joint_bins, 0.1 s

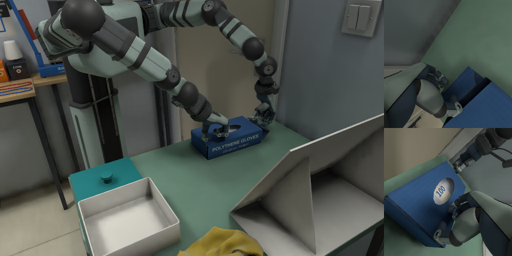R joints 113 23 36 97 6 -5 -71, 526 -62 52, 0 1 -100, 52 86 1, 14, tips 14 21 90, 14 58 92, 6 36 62, -8 34 56. L joints 101 3 38 51 52 -38 27, 590 124 33, -29 -51 -81, -40 -71 58, 15, tips 14 -20 90, 14 -59 91, 5 -36 62, -8 -34 55. Torso joints 713. Base. Camera 895 -732 516, -49 72 -48, 84 55 -4

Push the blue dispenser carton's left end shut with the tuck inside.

128 128 128 128 128 128 128 52 128 128 128 128 128 128 128 128 128 128 128 128 125 130 128 122 124 119 126 48 128 128 128 128 128 128 128 128 128 128 128 128 128 128 128 128
